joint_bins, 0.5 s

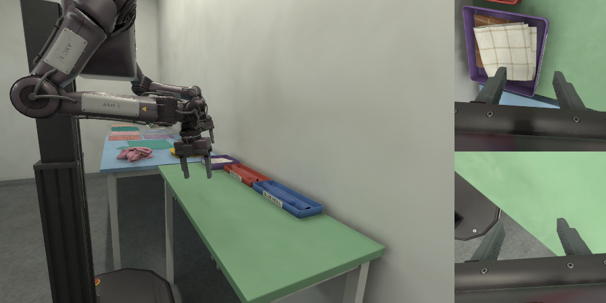R joints -36 2 4 126 -22 -78 -30, 303 -220 127, 17 0 -98, 76 -64 13, 71. L joints 30 47 -44 90 -67 -42 19, 505 266 139, 25 1 -97, -96 -7 -25, 63. Torso joints 871. Base. Camera 79 -933 365, 41 89 -21, 91 -41 3

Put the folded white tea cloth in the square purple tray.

128 128 128 128 128 128 128 164 91 151 129 190 138 111 171 165 128 128 128 128
